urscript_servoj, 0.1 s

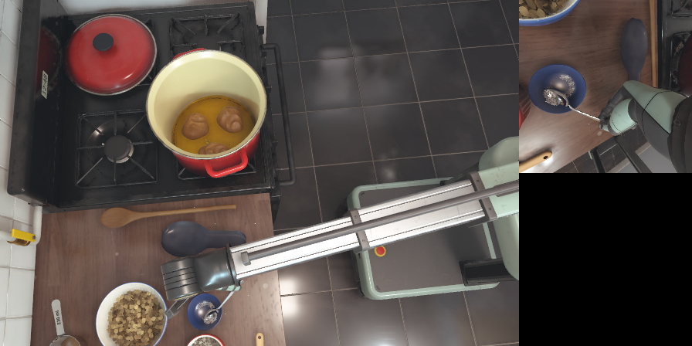R joints -9 87 219 219 -2 -109 62, 787 147 45, -63 41 -66, 24 -70 -67, 0, tips 14 40 124, 22 51 126, 6 53 125, -11 43 56. Torso joints 700. Camera 739 177 1059, -4 -29 -96, -100 10 1
servoj([-0.1569, 1.5269, 0.219, 0.219, -0.0353, -1.9044, 1.0776])
rq_move(255)
set_thumb([0.014, 0.040, 0.124])
set_index([0.022, 0.051, 0.126])
set_middle([0.006, 0.053, 0.125])
set_ring([-0.011, 0.043, 0.056])
set_torso([0.700])

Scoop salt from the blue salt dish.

servoj([-0.1067, 1.5116, 0.212, 0.212, 0.1806, -1.8895, 1.1842])
set_thumb([0.018, 0.059, 0.117])
set_index([0.020, 0.038, 0.120])
set_middle([0.005, 0.044, 0.121])
set_ring([-0.010, 0.042, 0.056])
